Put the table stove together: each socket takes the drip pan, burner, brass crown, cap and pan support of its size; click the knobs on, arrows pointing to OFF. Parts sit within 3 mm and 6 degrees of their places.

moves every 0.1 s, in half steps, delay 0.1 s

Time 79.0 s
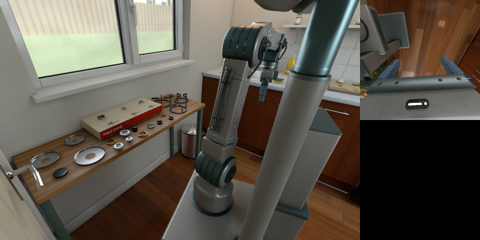C529 R597577442500600500540500592110e543515375

hold
B500500497
B500500489
B500500477
B500500465
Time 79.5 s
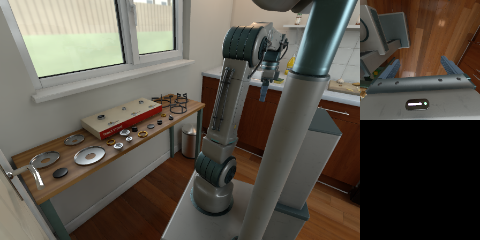C529 R600577441500600500543500591110e543515375

B500500455
R502500498 B500500447
B500500440
B500500433
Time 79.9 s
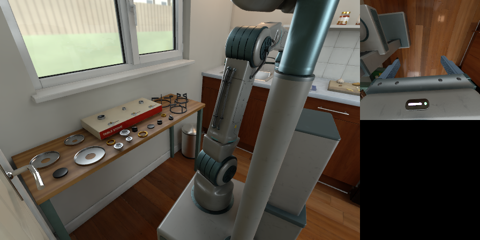C529 R612577431500600500556500583110e546515375

B500500427
B500500423
B500500421
B500500420
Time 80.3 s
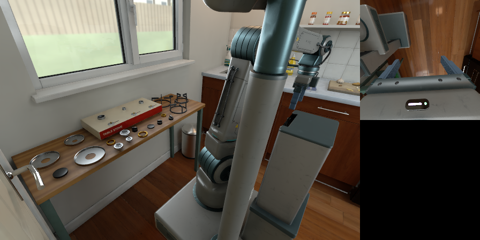C529 R628577414500600500573500568110e551515374

B500500421
B500500423
B500500428
B500500433
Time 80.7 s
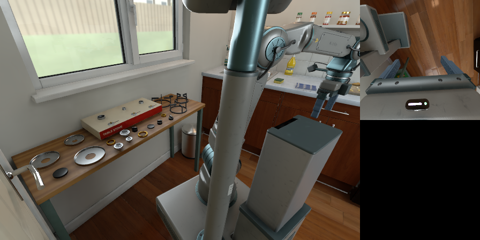C529 R639577394500600500587500550110e555515372

B500500441
B500500449
B500500458
B500500468
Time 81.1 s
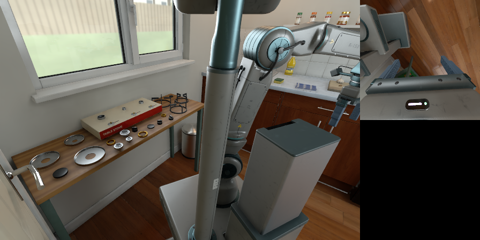C529 R644577378500600500594500535110e557515370

R500500502 B500500479
B500500491
R500500502 B504500498
B512500500
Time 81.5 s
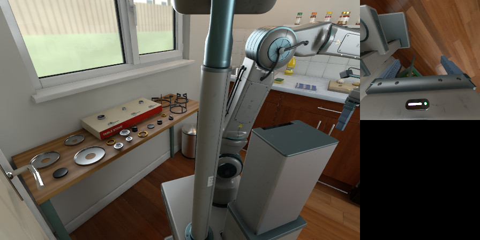C529 R644577375500600500595500531110e558515371

B523500498
B534500496
B544500495
B552500494
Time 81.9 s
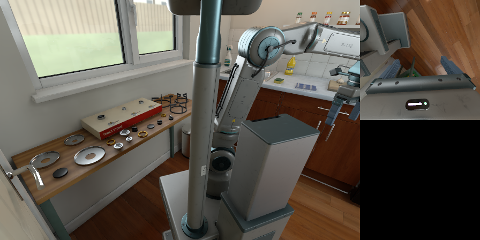C529 R640577387500600500595500531110e553515383

B558500493
B563499492
B566499491
B567499493
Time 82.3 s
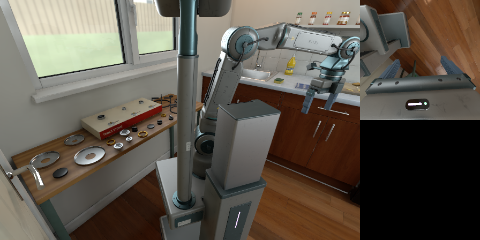C529 R633577410500600500596500528110e546515409

B565500494
B562500494
B557499493
B550499493
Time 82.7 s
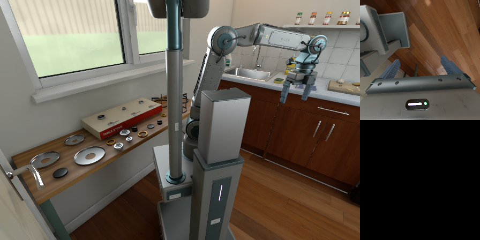C529 R625577435500600500597500526110e539515435

B542500496
B533500499
B522500498
B511500498
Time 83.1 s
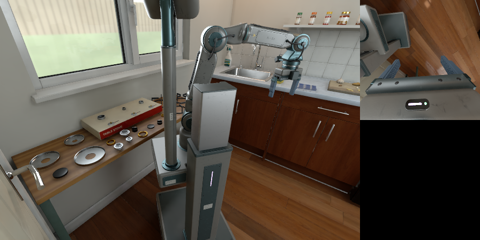C529 R622577449500600500597500525110e535515449

hold
hold
hold
hold
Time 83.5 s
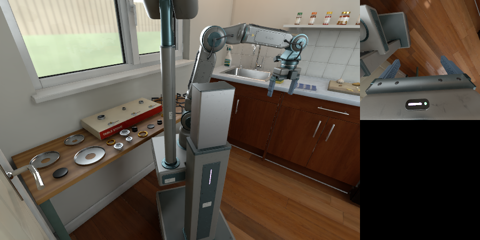C529 R622577449500600500597500525110e535515450

R500500504500500500460
R497500518500500500460
R492500540500498500460
R481500573500496500460
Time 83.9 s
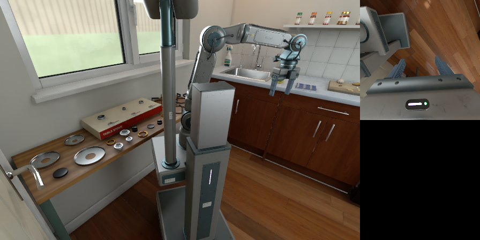C529 R621577453500600500597500526070e534515450

R472502601500496500460
R461502615500496500477
R453504616500494500500
R446506612502494500500
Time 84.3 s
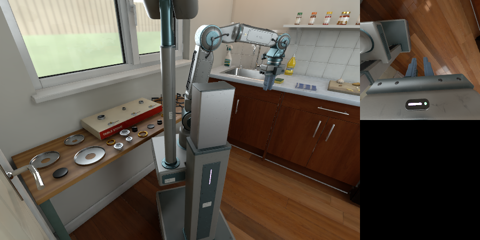C529 R613578476500600500596500529018e529514454

R440506608502496500500
R434506603500496500500
R426508601500494500500
R420510595502494500500
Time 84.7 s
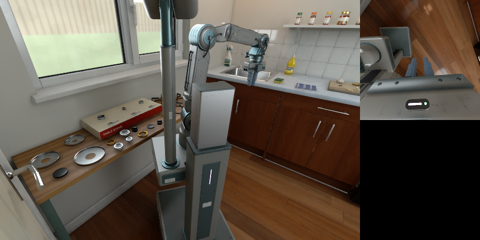C529 R599580499500600500595500533018e523514455

R414512589502494500500
R409512582502494502500
R405512578500494502500
R399514572500494500500
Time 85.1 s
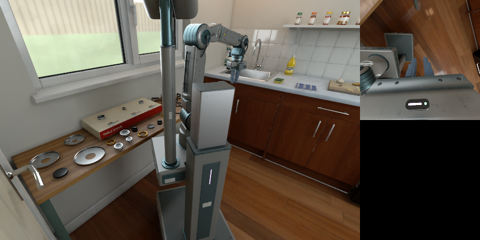C529 R579583517500600500593500537018e518514456

R395516566502494500500e470500501
R392518558502494502500e470500501
R390518552500494502500
R386518546500494500500
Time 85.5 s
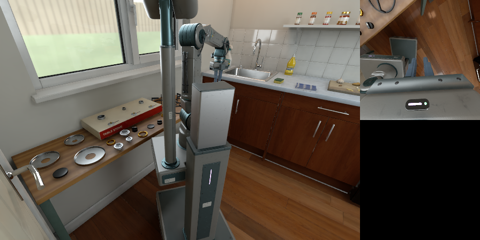C529 R556587530500600500591500541018e513514455

R382520537502494500500
R381522531502494502500
R381522525500494502500
R381524519500494502500e484502497
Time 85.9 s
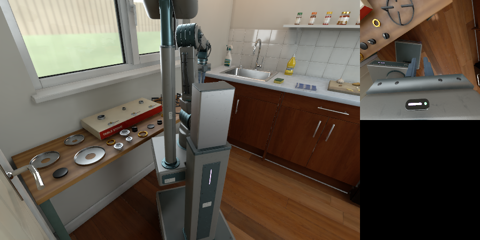C529 R530591537500600500589500545018e509514454

R379524511500494502500
R378524503500494500500
R378526497500494502500
R380528491502494502500
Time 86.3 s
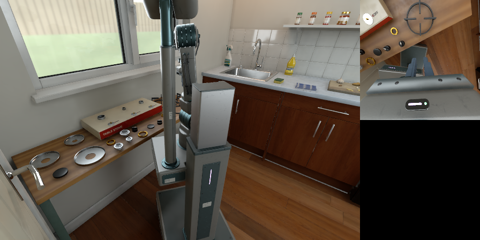C529 R504597538500600500587500549018e507514454

R381528483500494502500e502500506
R381528477500494502500
R383528471500496502500
R385528465500496502500
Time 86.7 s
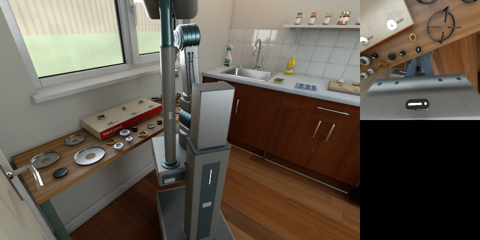C529 R478604533501600500585500552018e511514458

R388530460500496502500e582512597
R390532454500494502500e544518596
R392532446e499518576
R392532438500496502500
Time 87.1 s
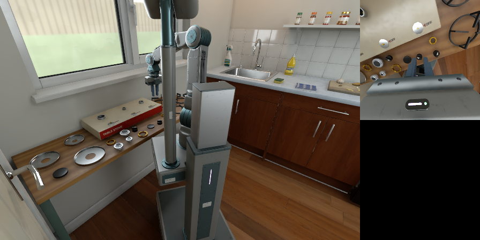C529 R454610523501600500583499556018e521517477

R399532434498494502500
R405532426
R407532420500496500500e444520542
R413532414500494500500e438522538
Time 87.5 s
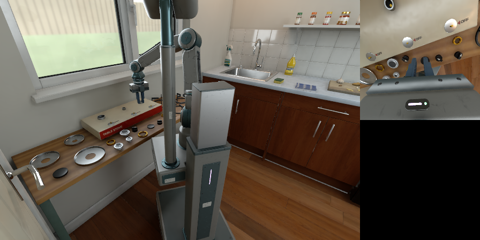C529 R433617507500600500581500558018e510521488

R417532413e433522527
R422532405500496502500e429520517
R428532401500494500500
R436532399500494500500
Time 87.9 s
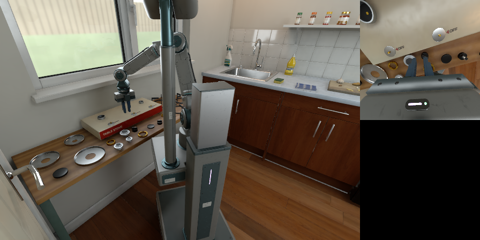C529 R417624487501600500579499562018e494526492

R440532396
R448532390498496502500
R454532388498494500500e427526485
R460532388e427528479
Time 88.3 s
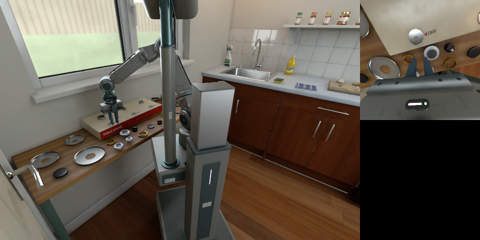C529 R405631464501600500577500564018e477531489

R466532387500496502500e429526467
R474530391500496502500
R480526401500496500500
R489520428
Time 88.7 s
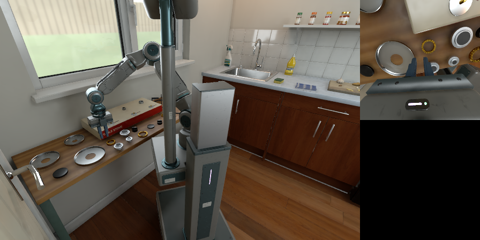C529 R399638441501600500575499566018e463536481

R496512456
R499504482
hold
hold
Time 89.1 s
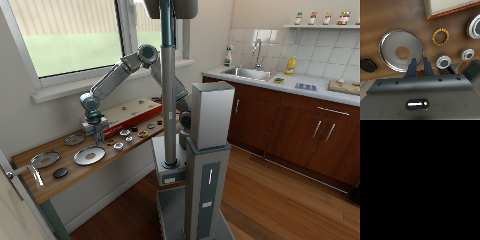C529 R398640435501600500575499567018e460538478

hold
hold
hold
R504508508
R507516514500498502500
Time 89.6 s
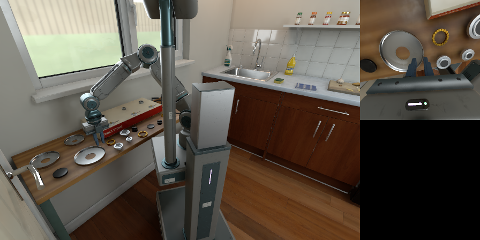C529 R398640435500600500575500567018e460538478

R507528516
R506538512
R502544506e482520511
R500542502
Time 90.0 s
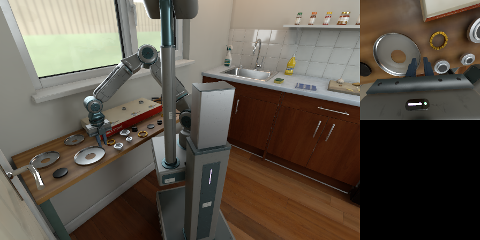C529 R399647438500600500574500567018e458540480

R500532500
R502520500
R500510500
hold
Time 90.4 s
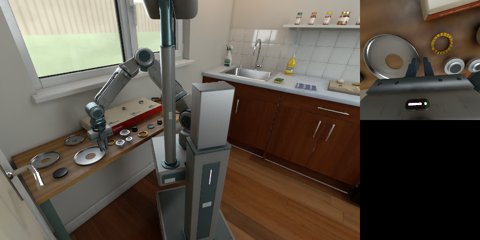C529 R399653438500600500574500567018e456542480

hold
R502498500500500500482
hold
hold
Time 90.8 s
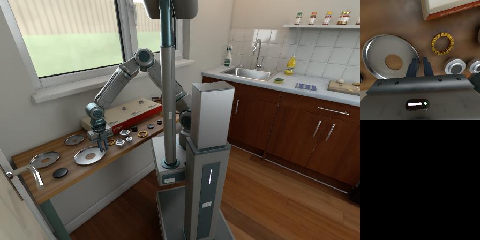C529 R399653438500600500574500567001e456542480

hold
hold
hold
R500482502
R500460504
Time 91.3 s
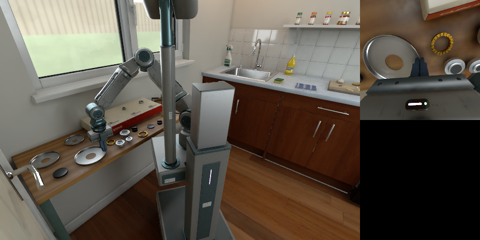C529 R399652438500600500574500567001e456542480

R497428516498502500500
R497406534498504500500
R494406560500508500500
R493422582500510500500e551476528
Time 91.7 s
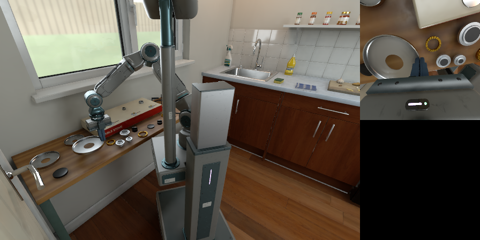C529 R399634446500600500576500565001e466534482

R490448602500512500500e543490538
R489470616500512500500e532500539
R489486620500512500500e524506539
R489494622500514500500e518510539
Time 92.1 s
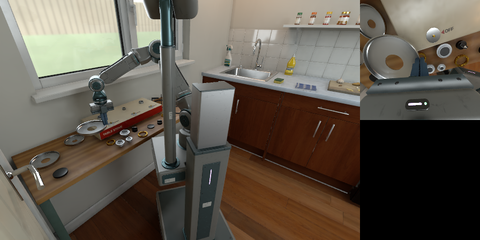C529 R396626469500600500582500558001e474534491

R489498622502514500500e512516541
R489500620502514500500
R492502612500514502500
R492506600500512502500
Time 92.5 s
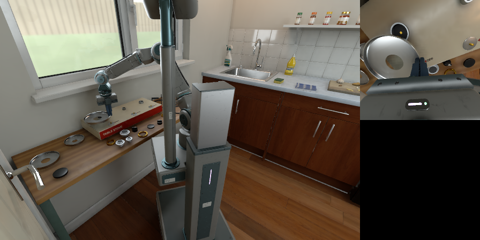C529 R394626495500600500587500549001e476538499

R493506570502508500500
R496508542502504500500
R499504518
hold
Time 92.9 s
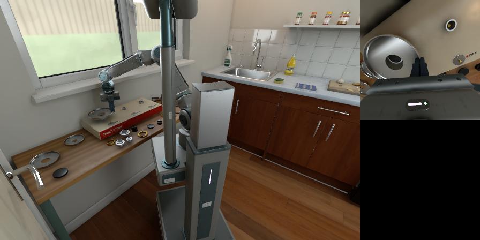C529 R393628506500600500589500545001e476540503

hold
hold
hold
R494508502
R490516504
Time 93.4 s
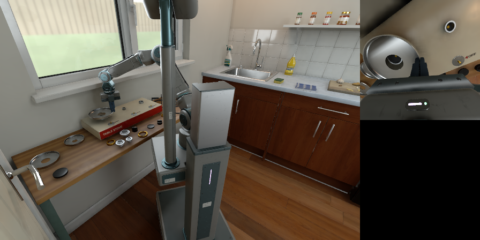C529 R393628506500600501589500545001e475541503

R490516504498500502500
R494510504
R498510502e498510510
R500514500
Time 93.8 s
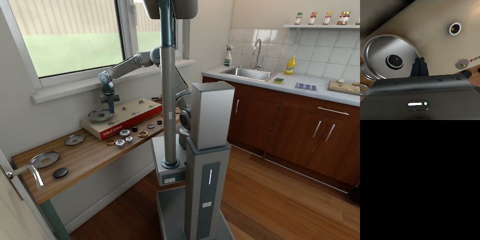C529 R391631506499600500589501545001e473543504

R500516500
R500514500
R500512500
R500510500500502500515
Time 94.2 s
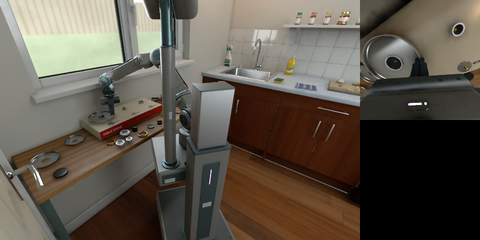C529 R391634506499600500589501545001e473544505

hold
R500502500500500500500
R502500500
hold
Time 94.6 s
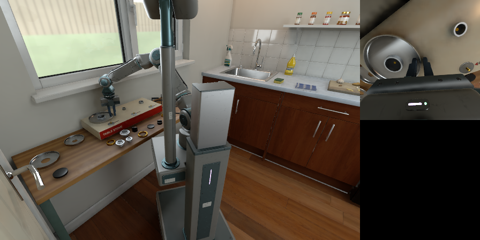C529 R391635506499600500589501545016e472545505

hold
hold
R498482498
R494464492
R479458471
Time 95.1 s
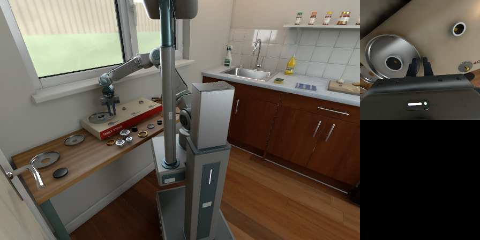C529 R390632506499600500589501545016e473543504

R460464448500500500503
R441480424
R430494407e433526467
R424502401500498498500
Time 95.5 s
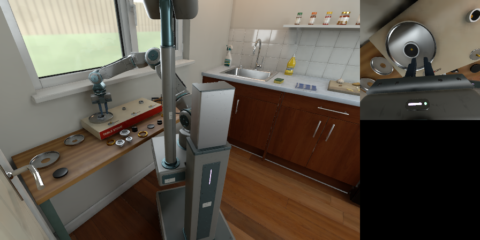C529 R379627491499600500589501545019e463546497

R426506403
R428514405
R433526413
R450550436
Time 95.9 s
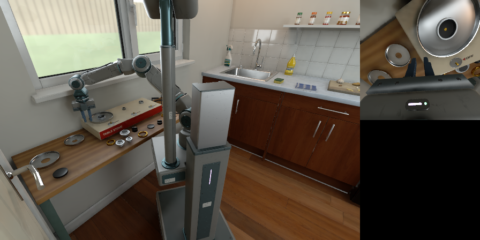C529 R363630470500600500589500546019e447555486

R471568463e463544487
R489560486
R496542496
R502520498
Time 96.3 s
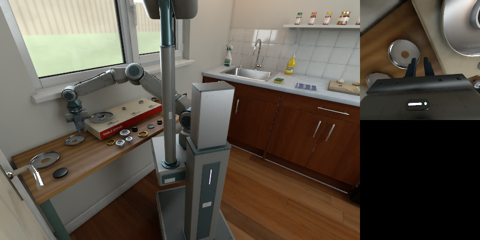C529 R359642465500600500589500546019e441562484

R502506500
hold
hold
R500514502
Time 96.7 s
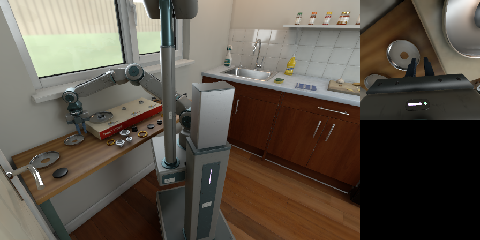C529 R359643465500600500589500546019e441562484

R500530502
R498538502
R498534502
R500524502
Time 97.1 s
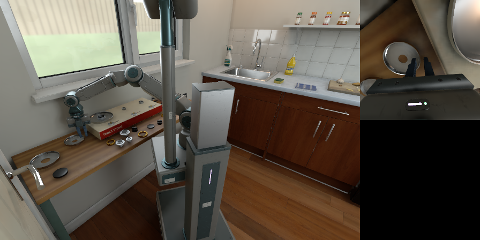C529 R359650466500600500589500546019e440565485

R500518500
R500508500
hold
R502498502500500500481
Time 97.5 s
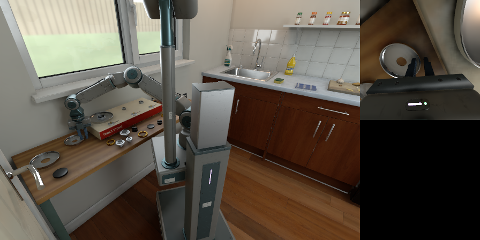C529 R359652466500600500589500546019e439566485

hold
R500500500
hold
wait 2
R500482500
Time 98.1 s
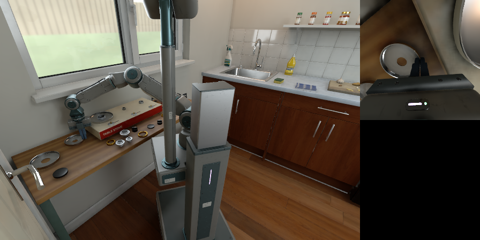C529 R359652466500600500589500546003e439566485

R502460502
R506426506e518470503
R512402512e528460505
R527402533
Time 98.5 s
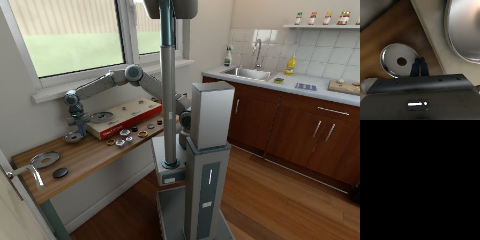C529 R359641467500600500589500546003e443560485

R544420554
R561450576500502500500
R571476589
R574490593e572464551
